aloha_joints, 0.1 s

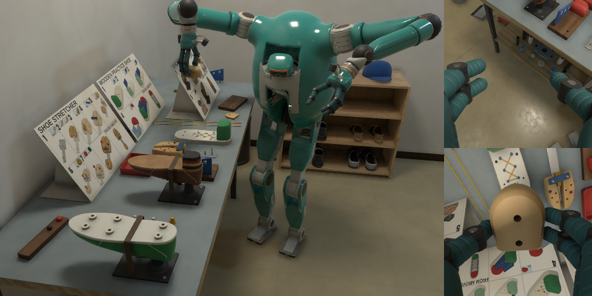R joints 97 63 -64 90 103 -104 43, 481 -225 316, -1 0 -100, 99 13 -1, 48, tips 0 -33 145, 12 33 146, -12 32 146. L joints 94 107 -92 127 -92 27 -73, 473 306 275, 67 -37 -64, -49 -87 -1, 69, tips 0 44 145, 12 -42 147, -12 -42 147. Torso joints 487. Base. Camera 1766 738 834, -74 -47 -48, -53 85 0
[1.646, 1.868, -1.605, 2.211, -1.611, 0.474, -1.279, 0.54, 0.000, 0.044, 0.145, 0.012, -0.042, 0.147, -0.012, -0.042, 0.147, 1.696, 1.103, -1.122, 1.564, 1.794, -1.807, 0.743, 0.38, 0.000, -0.033, 0.145, 0.012, 0.033, 0.146, -0.012, 0.032, 0.146, 0.487, 0.000, 0.000, 0.000]

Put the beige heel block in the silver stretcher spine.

[1.645, 1.867, -1.606, 2.210, -1.611, 0.472, -1.281, 0.55, 0.000, 0.044, 0.145, 0.012, -0.042, 0.147, -0.012, -0.042, 0.147, 1.693, 0.952, -1.145, 1.423, 1.734, -1.769, 0.681, 0.27, 0.000, -0.004, 0.135, 0.012, 0.007, 0.140, -0.012, 0.007, 0.139, 0.487, 0.000, 0.000, 0.000]
